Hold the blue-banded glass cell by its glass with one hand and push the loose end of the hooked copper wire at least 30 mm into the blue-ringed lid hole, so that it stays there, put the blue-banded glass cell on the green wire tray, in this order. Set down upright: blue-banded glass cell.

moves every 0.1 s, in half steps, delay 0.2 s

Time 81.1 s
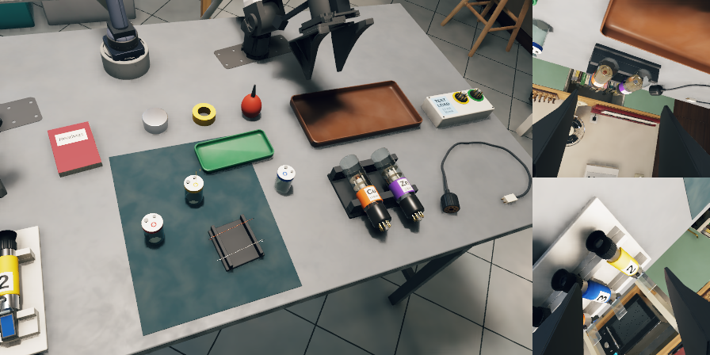C555 R417632322541578452590456506075 L546631404536568436583508556075

hold
R509500501503500500500 L498494496500502500500
R520500502508502496494 L497484491498504499497
R542502503516504491500 L493476483500508497500
R566504507524508487492 L487476474500514497500
R592504511532510486500 L481480465500520497500
R610502511540512484494 L478482458498522496494
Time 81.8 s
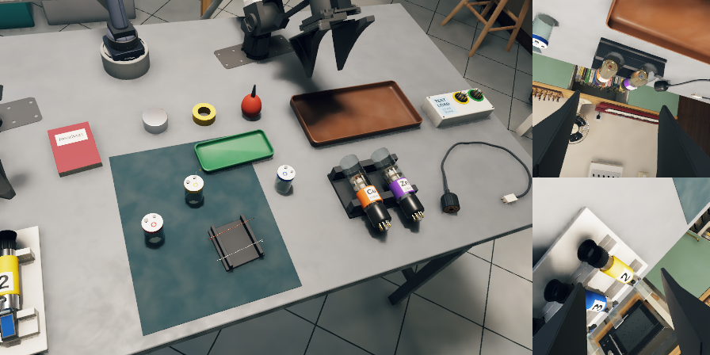C555 R422632323543579457588453502063 L545628402534567434585508553072

R621504511545514485500 L473484447496526495500
R625504514548514487494 L469486437496532492497
R624506518547516492500 L466490433496534492500
R624506518549516495493 L466496430496536492497
R623506520550516498500 L466500433495534494500
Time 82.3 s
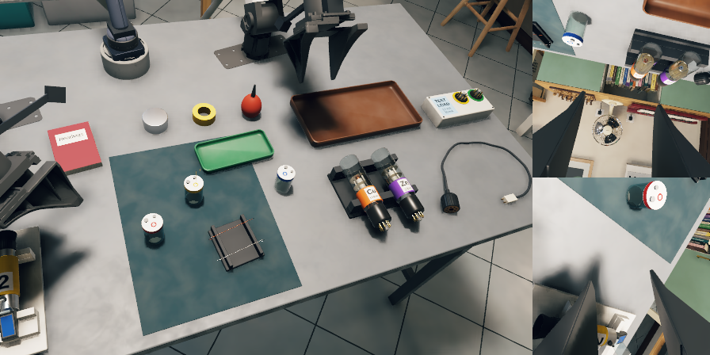C555 R452633326550584481580447473051 L538624389521565427595505532063

R624504518549516503494 L470504435495530494500
R624504518549518507500 L475508441495526494500
R621506519549518510494 L479516449496522495500
R618506519549518514500 L484522460498516496500
R619504517546520518496 L490526469497512498497
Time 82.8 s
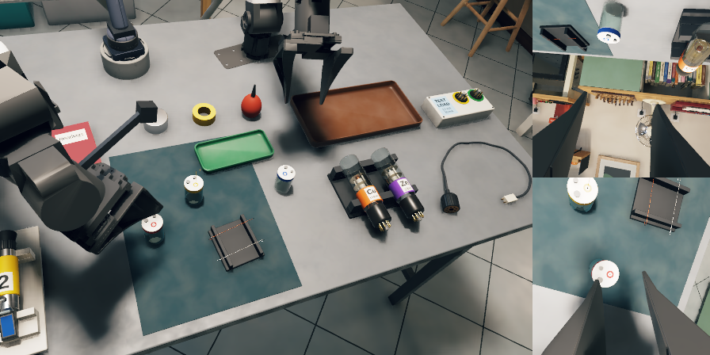C555 R478634328548587505576461448032 L532626377508563422599501511060

R612508517542518520500 L494532477498508499497
R601516516538516522500 L495536482
R579524516531514519500 L496538488
R551530514521510515500 L497536491
R526532511515506510500 L499528494
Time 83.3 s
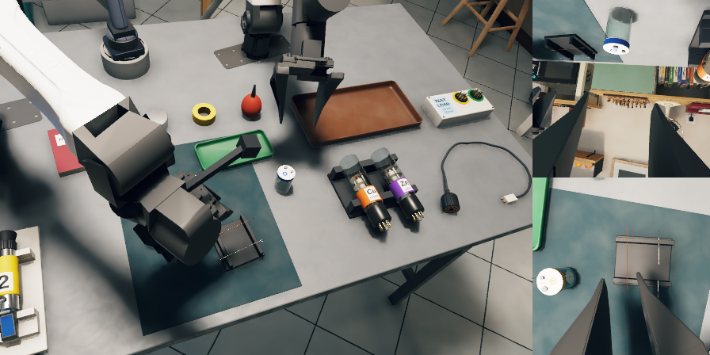C555 R506636332539588528569492428028 L531634371503562422600500504057

R510524507508502506497 L501514496
R503514502503502502497
hold
hold
hold
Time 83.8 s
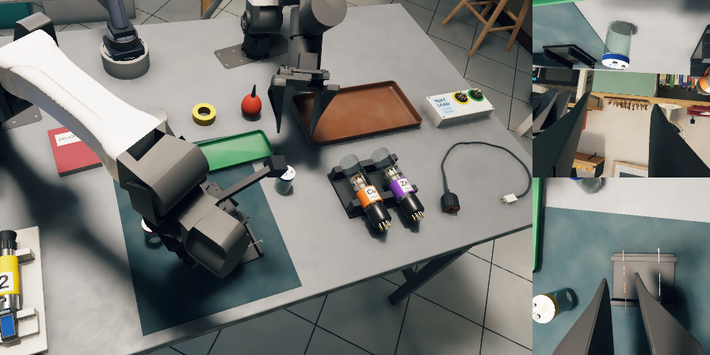C555 R510641333536588532568499426025 L531637370503562422600500504057

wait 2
R499504502501498498500 L499508494
R497510500500496497496 L497516491497500500500
R495518504496492495500 L494528481498498503500
R495524504493488493497 L494538474498496503500
R494530505491484491500 L495546469497496505500
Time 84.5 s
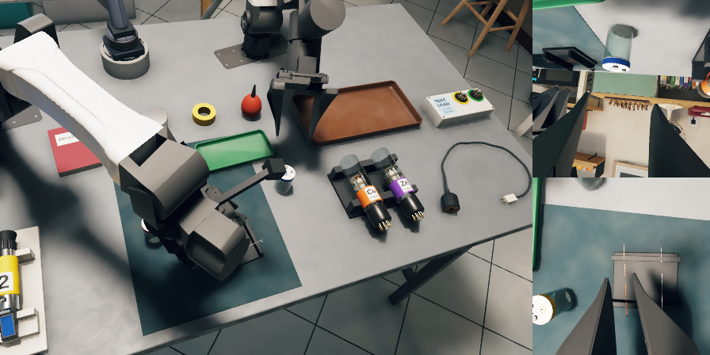C555 R509643333535588533569499427021 L530639369503562421600500504057

R494532505491484491500 L495550469497496505500
R493530503492488494500 L495550469497496505500
R496526502493490495500 L493544471498496503500
R498522499 L497536473
R500520497 L500528476
